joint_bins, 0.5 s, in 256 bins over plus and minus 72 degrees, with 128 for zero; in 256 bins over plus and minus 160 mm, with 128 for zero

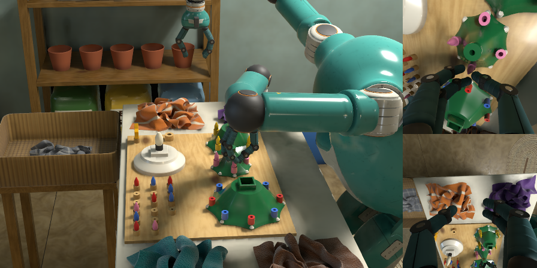R joints 117 105 -76 99 107 -98 -157, 462 -443 964, 0 0 -100, -100 -1 0, 47, tips 0 -32 145, 12 32 147, -12 31 147. L joints 121 40 -82 125 -97 93 -56, 386 26 829, 22 13 -97, -95 -21 -25, 4, tips 0 11 143, 12 -17 147, -12 -3 143. Torso joints 358. Base. Camera 631 1543 1714, -9 -88 -47, -100 9 1

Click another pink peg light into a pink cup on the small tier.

128 128 128 128 128 128 128 95 128 128 128 128 128 128 128 128 128 124 153 132 119 133 127 99 52 128 133 130 128 127 128 128 120 130 128 128 128 128
